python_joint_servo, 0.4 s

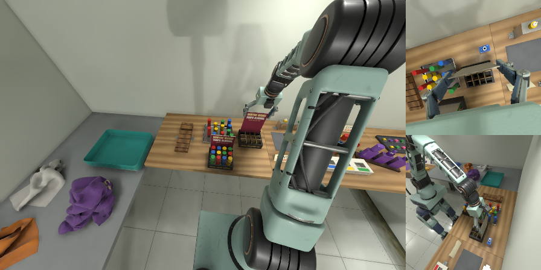R joints 8 29 -4 96 10 41 -18, 605 -89 180, 26 3 -96, 1 -100 -2, 120. Torso joints 397. Base. Camera -3 144 680, 65 7 -76, 11 -99 0
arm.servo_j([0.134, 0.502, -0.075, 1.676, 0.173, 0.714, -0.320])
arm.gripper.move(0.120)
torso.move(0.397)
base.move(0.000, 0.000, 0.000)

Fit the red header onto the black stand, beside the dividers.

arm.servo_j([0.102, 0.503, -0.092, 1.693, 0.146, 0.689, -0.290])
arm.gripper.move(0.105)
